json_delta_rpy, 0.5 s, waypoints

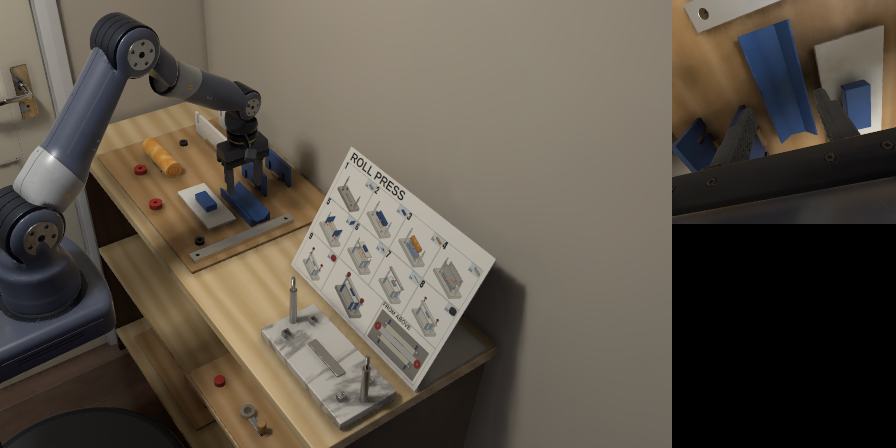R 572 81 79, 0 0 -100, -100 5 0, 61. Base. Camera -165 -1126 1122, 50 59 -63, 78 -62 4

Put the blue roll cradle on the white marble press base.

{"arm": {"position": {"x": 0.1, "y": -0.1, "z": -52.6}, "rotation": {"roll": 0.0, "pitch": 0.1, "yaw": 0.0}}}
